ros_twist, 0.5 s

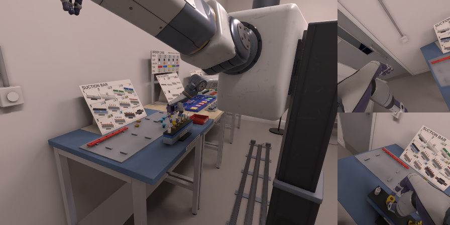R 426 -64 961, -10 21 -97, 88 47 1, 6, tips 15 31 124, 16 60 126, 6 45 63, -10 42 56, -22 42 51. L 353 353 1378, 0 0 -100, -88 -48 0, 96, tips 15 12 123, 21 -106 124, 4 -106 125, -13 -107 122, -28 -104 102. Base. Camera -115 624 1257, 62 -74 -28, -77 -64 1

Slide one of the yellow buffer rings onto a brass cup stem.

right_twist: {linear: {x: 0.001, y: -0.001, z: -0.036}, angular: {x: 0.00, y: 0.00, z: 0.00}}
right_gripper: {position: 0.000}
right_thumb: {thumb_x: 0.000, thumb_y: 0.000, thumb_z: 0.000}
right_index: {index_x: 0.000, index_y: 0.000, index_z: 0.000}
right_middle: {middle_x: 0.000, middle_y: 0.000, middle_z: 0.000}
right_ring: {ring_x: 0.000, ring_y: 0.000, ring_z: 0.000}
right_little: {little_x: 0.000, little_y: 0.000, little_z: 0.000}
left_twist: {linear: {x: 0.000, y: 0.000, z: 0.000}, angular: {x: 0.00, y: 0.00, z: 0.00}}
left_gripper: {position: 0.096}
left_thumb: {thumb_x: 0.000, thumb_y: 0.000, thumb_z: 0.000}
left_index: {index_x: 0.000, index_y: 0.000, index_z: 0.000}
left_middle: {middle_x: 0.000, middle_y: 0.000, middle_z: 0.000}
left_ring: {ring_x: 0.000, ring_y: 0.000, ring_z: 0.000}
left_little: {little_x: 0.000, little_y: 0.000, little_z: 0.000}
cmd_vel: {linear: {x: 0.000, y: 0.000}, angular: {z: 0.000}}
